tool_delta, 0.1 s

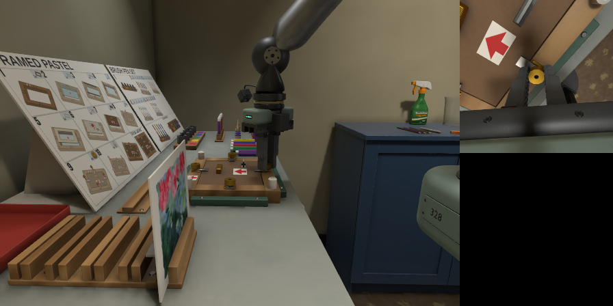R 82 175 629, 0 100 0, 78 0 63, 18. Base. Camera 219, 0 23 97, 100 0 0

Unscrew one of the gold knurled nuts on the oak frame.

R500500500500500491511
